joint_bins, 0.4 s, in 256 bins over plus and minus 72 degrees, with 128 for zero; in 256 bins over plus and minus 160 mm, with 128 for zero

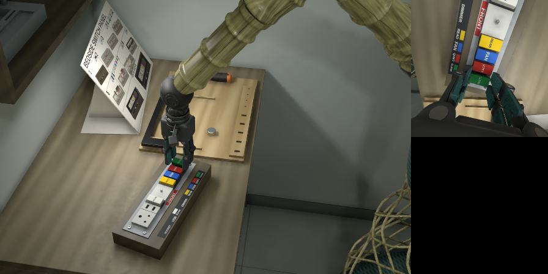R joints 133 -5 -21 104 32 -37 97, 731 -369 869, 0 0 -100, 70 -71 1, 41. Torso joints 584. Base. Camera 1052 649 1868, -28 -70 -65, -93 36 0

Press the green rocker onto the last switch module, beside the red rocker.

127 128 128 127 128 128 128 72 128 128 128 128
